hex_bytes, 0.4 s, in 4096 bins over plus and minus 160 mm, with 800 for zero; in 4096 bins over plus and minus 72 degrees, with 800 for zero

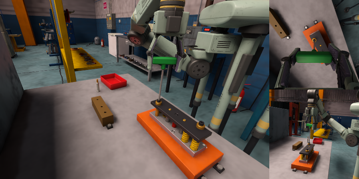R 96 116 406, -1 100 0, 100 1 3, 74. Base. Camera 364, 1 45 89, 100 -3 0

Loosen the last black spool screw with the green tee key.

8027F77CF8058018557BC800800800
